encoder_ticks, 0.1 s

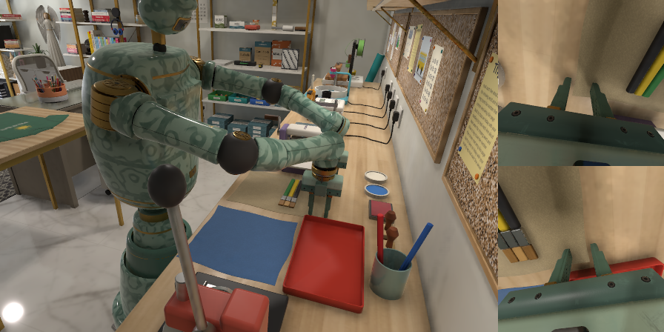R joints 84 12 -89 62 -132 99 117, 574 -74 863, 0 -1 -100, 99 -11 1, 34. L joints 87 14 -94 56 113 -94 -26, 600 116 864, 0 0 -100, -99 12 0, 35. Torso joints 312. Base. Camera 523 -892 1393, -18 88 -44, 98 21 2
3006,2179,1035,2756,544,3175,3381,34,3042,2205,977,2685,3338,980,1757,35,312,0,0,2048

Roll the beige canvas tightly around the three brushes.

3003,2179,1034,2756,541,3171,3385,35,3050,2203,958,2682,3349,993,1750,35,312,0,0,2048
